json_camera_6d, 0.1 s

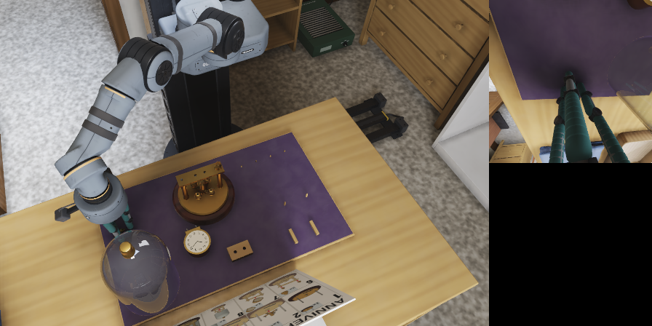R -310 167 1019, 0 54 84, 92 33 -22, 30. Base. Camera 975, 0 -54 -84
{"arm": {"position": [-0.310, 0.167, 1.019], "rotation": [0.399, -0.770, 0.499, 0.917, 0.335, -0.217], "gripper": 0.030}, "base": [0.000, 0.000, 0.000]}

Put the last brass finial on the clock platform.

{"arm": {"position": [-0.310, 0.168, 1.019], "rotation": [0.398, -0.770, 0.499, 0.917, 0.334, -0.216], "gripper": 0.017}, "base": [0.000, 0.000, 0.000]}
